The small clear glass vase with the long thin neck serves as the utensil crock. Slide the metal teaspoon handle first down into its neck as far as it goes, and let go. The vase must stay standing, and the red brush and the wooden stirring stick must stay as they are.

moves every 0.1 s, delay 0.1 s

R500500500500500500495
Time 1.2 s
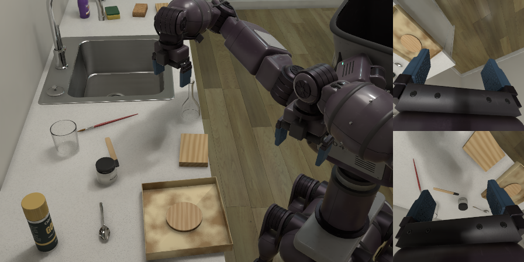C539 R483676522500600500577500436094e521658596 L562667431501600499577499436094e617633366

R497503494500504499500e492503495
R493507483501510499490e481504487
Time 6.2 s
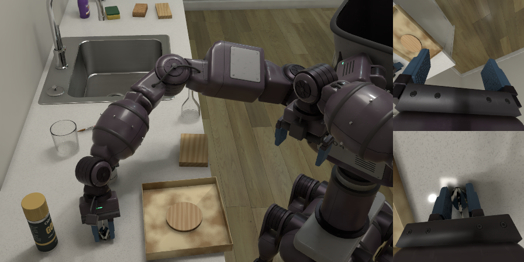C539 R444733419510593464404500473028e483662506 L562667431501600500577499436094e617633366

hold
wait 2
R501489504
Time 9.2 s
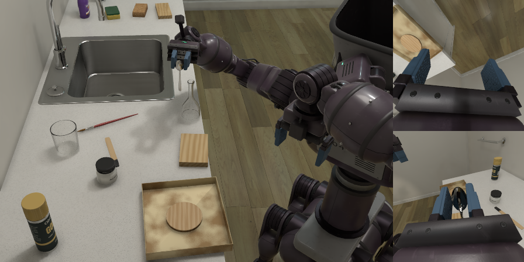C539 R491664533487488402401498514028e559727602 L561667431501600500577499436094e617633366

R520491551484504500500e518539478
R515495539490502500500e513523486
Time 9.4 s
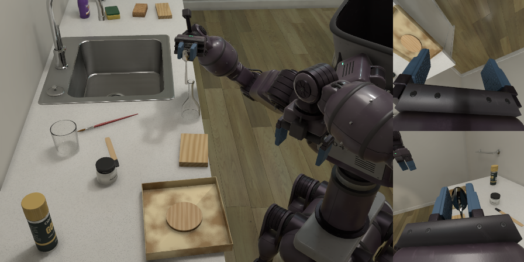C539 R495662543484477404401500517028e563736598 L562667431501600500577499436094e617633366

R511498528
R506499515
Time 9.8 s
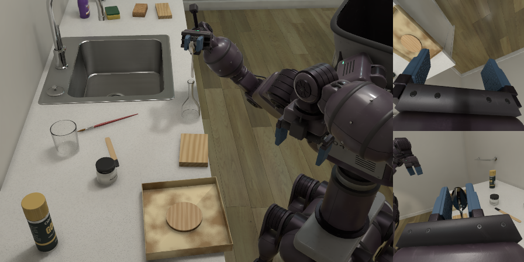C539 R498662551483474405401501517028e566738597 L562667431501600500577499436094e617632366

R500499500
hold
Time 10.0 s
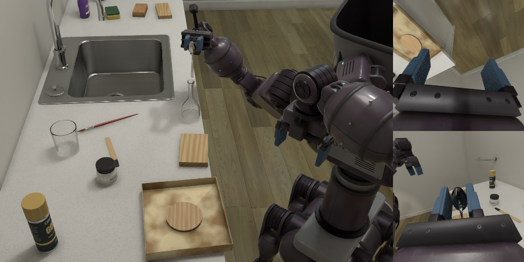C539 R498662551483474405401501517028e566738597 L562667431501600500577499436094e617632366

hold
R498504501499500500500
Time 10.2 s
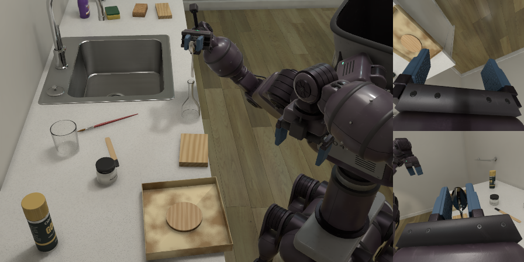C539 R498662551483474405401501517028e566737597 L562667431501600500577499436094e617632366

R497507502498500501500
R498511502
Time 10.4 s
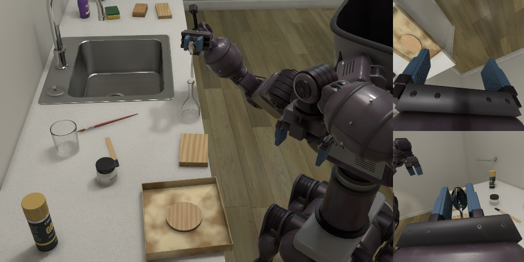C539 R497663551484473405401500517028e566739596 L562667431501600500577499436094e617632366

R499512501
R500514500
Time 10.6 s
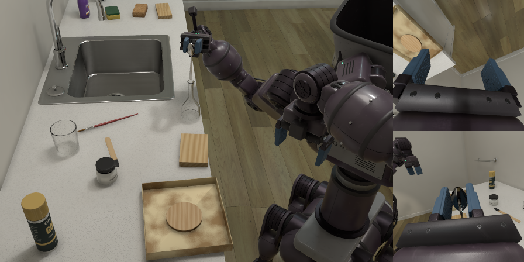C539 R497666552484472405401500517028e566741594 L562667431501600500577499436094e617632366

R500517500
R500522500
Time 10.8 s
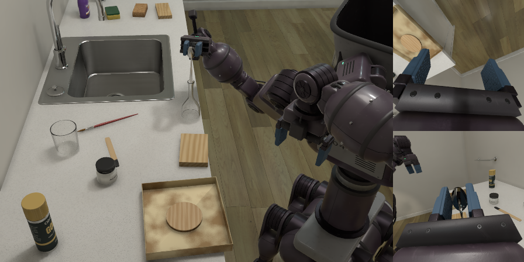C539 R497669552484472405401500517028e568743593 L562667431501600500577499436094e617632366

R500526500
R500529500
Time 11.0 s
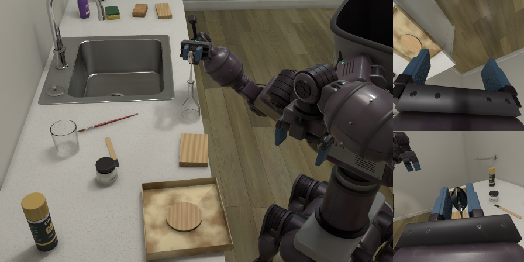C539 R497674551484472405401500517028e570745590 L562667431501600500577499436094e617632366

R500531500
R500531500
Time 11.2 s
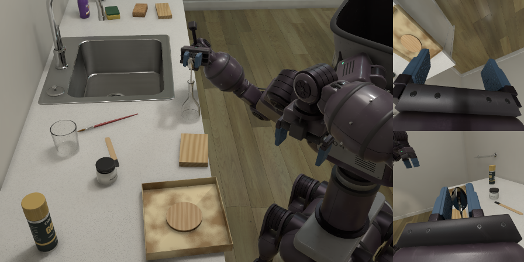C539 R497680552484472405401500517028e572749588 L562667431501600500577499436094e617632366

R500528501
R500522501
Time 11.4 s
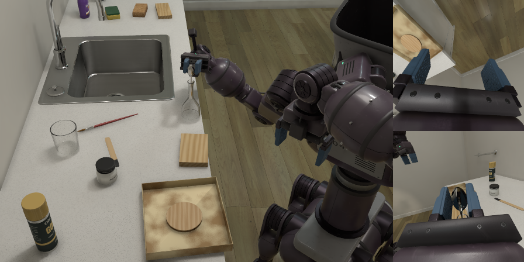C539 R497686552484472405401500517028e574751585 L562667431501600500577499436094e617632366

R501515501e504508492
R501508500
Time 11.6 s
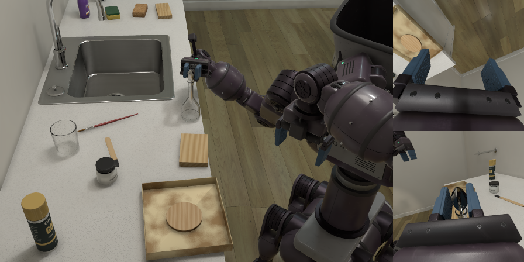C539 R497690552484472405401500517028e575753583 L562667431501600499577499436094e617633366

R500503500
hold
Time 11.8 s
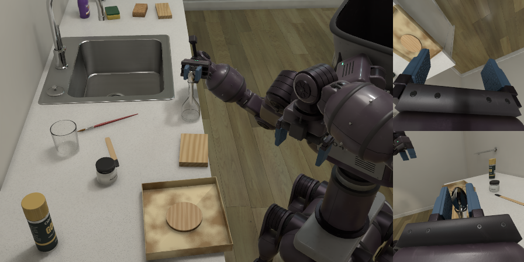C539 R497690552484472405401500517028e575753583 L562667431501600500577499436094e617633366

hold
hold
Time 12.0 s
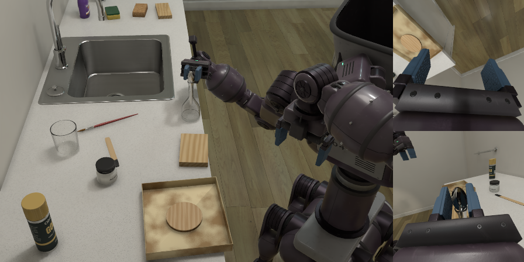C539 R497690552484472405401500517028e575753583 L562667431501600499577499436094e617633366

R500501500501500500517
hold
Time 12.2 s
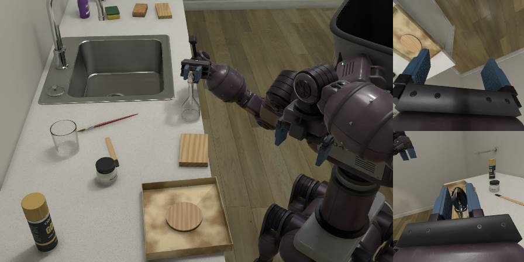C539 R497690552484472405401500517028e575753583 L562667431501600500577499436094e617633366

hold
hold
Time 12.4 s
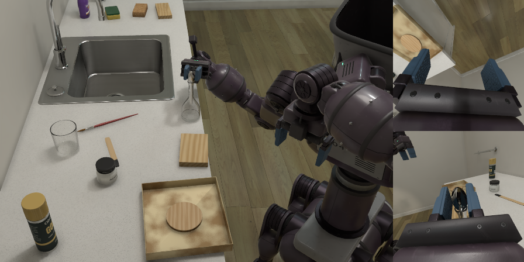C539 R497690552484472405401500517037e575753583 L562667431501600500577499436094e617633366

hold
hold
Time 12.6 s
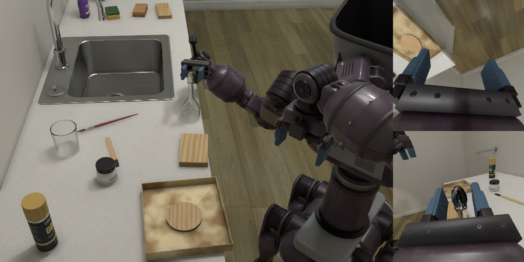C539 R497690552484473405401500517045e575753583 L562667431501600500577499436094e617633366

R501500505
R502499514
R504496526
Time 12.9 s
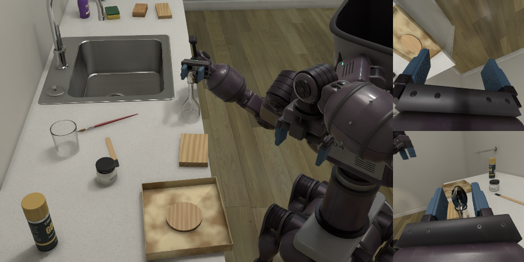C539 R497690553484473405401500517045e576753584 L562667431501600500577499436094e617633366

R507492536
R508488540
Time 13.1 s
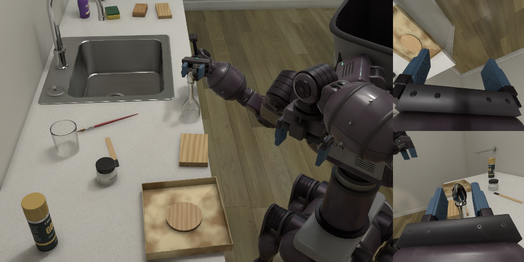C539 R498689559484473405401500517045e577750586 L562667431501600500577499436094e617633366

R507484538e497487513
R505483530e488494506
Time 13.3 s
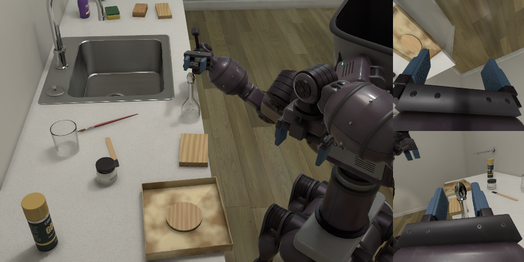C539 R500687567484473405401500517045e577747589 L562667431501600500577499436094e617633366

R504486521e486499501
R502490512
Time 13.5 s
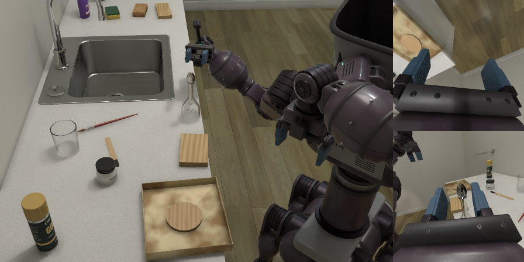C539 R501683573484473405401500517045e574747589 L562667431501600500577499436094e617632366

R501495505
hold
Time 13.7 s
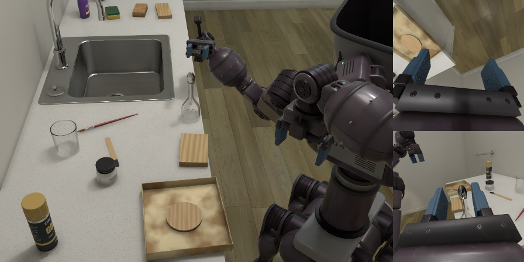C539 R501682575484473405401500517045e573746590 L562667432501600500577499436094e617632366

hold
hold
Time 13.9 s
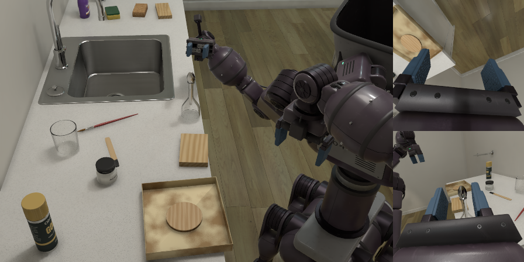C539 R501682575484473405401500517045e573746590 L561667431501600500577499436094e617633366

hold
hold
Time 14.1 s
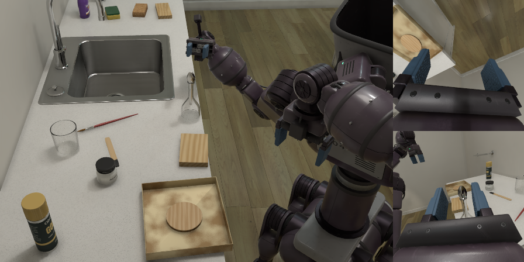C539 R501681575484473405401500517045e573746590 L562667431501600500577499436094e617632366

hold
hold
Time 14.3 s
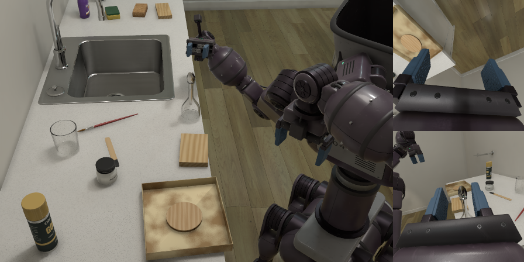C539 R501682575484473405401500517045e573746590 L562667431501600500577499436094e617632366

hold
hold
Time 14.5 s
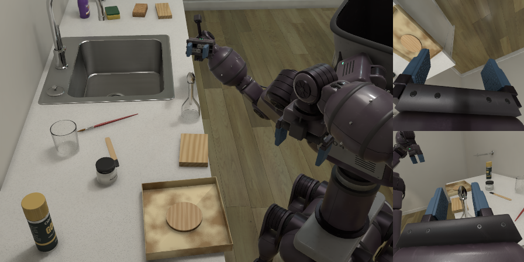C539 R501682575484473405401500517045e573746590 L562667431501600500577499436094e617632366

hold
hold
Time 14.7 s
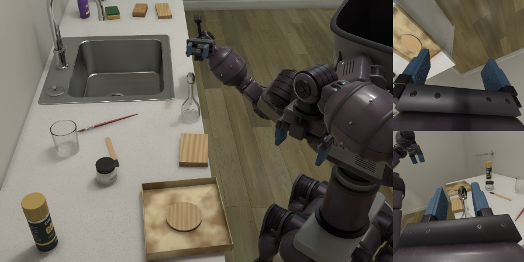C539 R501682575484473405401500517045e573746590 L562667431501600500577499436094e617632366

done
